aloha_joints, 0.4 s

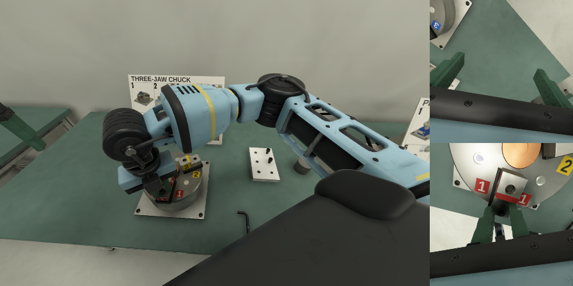R joints 118 11 -89 104 -89 91 91, 415 18 132, 0 0 -100, 2 -100 0, 24. L joints 137 44 -87 93 106 -106 51, 514 252 303, -1 0 -100, 0 100 0, 110. Torso joints 400. Base. Head -26 46. Camera 189 -35 505, 63 -30 -72, -44 -90 0
[2.391, 0.772, -1.517, 1.619, 1.846, -1.851, 0.894, 1.00, 2.065, 0.200, -1.561, 1.809, -1.548, 1.584, 1.585, 0.22, 0.400, 0.000, 0.000, 0.000, -0.452, 0.801]

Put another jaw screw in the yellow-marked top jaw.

[2.391, 0.772, -1.517, 1.620, 1.846, -1.851, 0.894, 1.00, 2.078, 0.200, -1.548, 1.809, -1.532, 1.596, 1.588, 0.18, 0.400, 0.000, 0.000, 0.000, -0.450, 0.800]
